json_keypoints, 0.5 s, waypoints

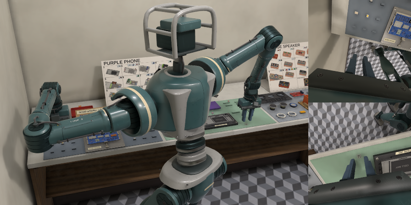R -16 -535 35, 1 0 -100, 50 86 0, 27. L 398 332 156, -1 0 -100, -50 -87 0, 18. Base. Camera -716 888 953, 61 -63 -48, -71 -70 1
{"right": {"points": [-16.9, -534.8, 155.4, -27.9, -554.9, 35.4, -4.5, -514.6, 35.5]}, "left": {"points": [399.4, 331.9, 276.3, 388.8, 315.3, 156.4, 407.8, 348.5, 156.2]}, "base": [0.0, 0.0, 0.000]}

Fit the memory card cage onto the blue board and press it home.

{"right": {"points": [-20.4, -532.9, 145.3, -28.8, -550.2, 25.3, -9.5, -516.8, 25.4]}, "left": {"points": [399.5, 331.9, 276.2, 388.8, 315.3, 156.3, 407.8, 348.5, 156.1]}, "base": [0.2, 0.0, 0.000]}
